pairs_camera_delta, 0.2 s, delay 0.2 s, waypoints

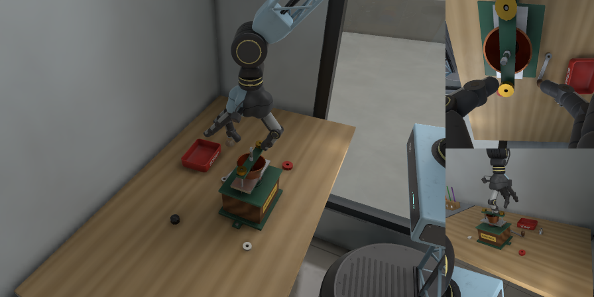R 78 -21 907, 6 77 64, -87 -27 40, 62, tips 0 -44 168, 30 122 159, 0 42 171, -30 124 157. Camera 767, -6 -77 -63

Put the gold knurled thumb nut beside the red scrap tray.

position x=+25 y=+1 z=+7 rotation rx=-0.1 ry=+0.0 rz=-0.2 grip=-1 thumb thumb_x=+0 thumb_y=+0 thumb_z=+0 index index_x=+0 index_y=+4 index_z=-4 middle middle_x=+0 middle_y=+0 middle_z=+0 ring ring_x=+0 ring_y=+0 ring_z=+0
